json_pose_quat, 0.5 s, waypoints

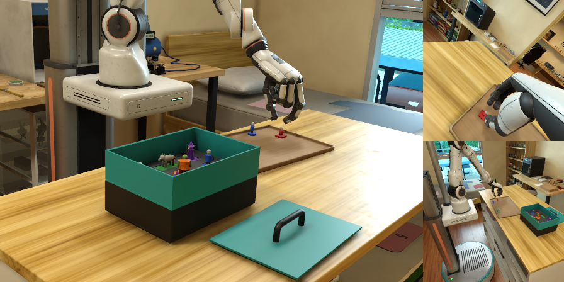R 487 241 922, 4 0 -100, 98 19 4, 24, tips 21 44 177, 34 89 178, 8 89 178, -14 57 94, -30 55 84. Base. Camera 1324 -1031 1314, -62 72 -31, 74 67 6
{"arm": {"position": [0.487, 0.241, 0.922], "rotation": [0.014, 0.635, 0.772, 0.014], "gripper": 0.024, "thumb": [0.021, 0.044, 0.177], "index": [0.034, 0.089, 0.178], "middle": [0.008, 0.089, 0.178], "ring": [-0.014, 0.057, 0.094], "little": [-0.030, 0.055, 0.084]}, "base": [0.000, 0.000, 0.000]}

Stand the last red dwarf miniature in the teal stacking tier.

{"arm": {"position": [0.488, 0.241, 0.886], "rotation": [0.015, 0.632, 0.774, 0.015], "ring": [-0.014, 0.057, 0.093]}}
